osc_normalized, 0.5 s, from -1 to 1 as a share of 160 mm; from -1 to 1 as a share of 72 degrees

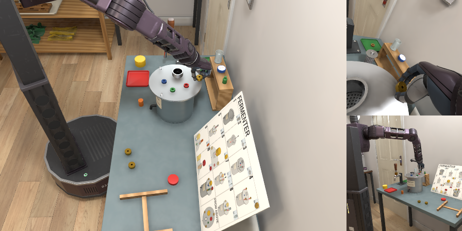R 475 -441 945, -1 0 -100, 100 -4 -1, 22, tips 12 19 105, 20 54 105, 5 55 105, -8 34 56, -18 33 50. Base. Camera -65 -1129 1722, 34 55 -76, 86 -51 1

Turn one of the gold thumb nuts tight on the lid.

[-0.003, -0.003, -0.002, 0.000, -0.001, -0.303, 0.89, 0.006, 0.086, -0.022, -0.010, -0.028, -0.009, 0.002, -0.036, -0.011, 0.000, 0.000, -0.009, 0.005, 0.000, -0.013, 0.000, 0.000, 0.000]
